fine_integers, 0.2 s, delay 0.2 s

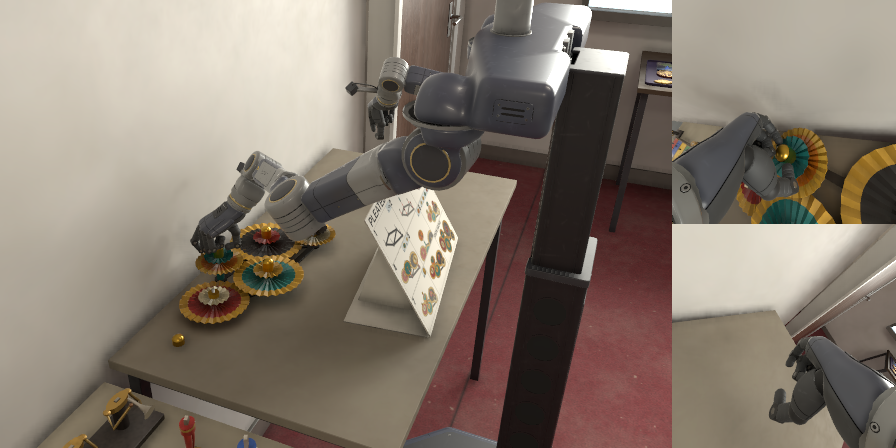R 438 -480 1000, -1 1 -100, 53 -85 -1, 22, tips 17 21 106, 17 73 107, 7 43 74, -10 40 66, -21 39 60. L 631 50 878, 0 -1 -100, -76 -65 0, 19, tips 17 -23 107, 17 -71 108, 6 -43 74, -10 -41 65, -21 -39 59. Base. Camera -148 1166 1735, 34 -79 -50, -92 -40 0
43790,-47969,100038,-30070,-8689,78,2219,1653,2089,10628,1711,7298,10743,663,4317,7373,-964,4038,6610,-2140,3885,5978,63121,5044,87844,28461,-13213,92,1904,1716,-2287,10668,1689,-7052,10772,625,-4330,7378,-993,-4088,6461,-2130,-3877,5869,0,0,0

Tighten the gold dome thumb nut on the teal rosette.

43787,-47958,100042,-30075,-8694,79,2214,1663,2090,10630,1711,7284,10738,664,4383,7312,-968,4047,6560,-2123,3883,5987,62975,4987,87875,29982,-9215,6,1956,1741,-2331,10752,1679,-7036,10765,627,-4332,7312,-993,-3988,6591,-2115,-3879,5909,3,-10,2
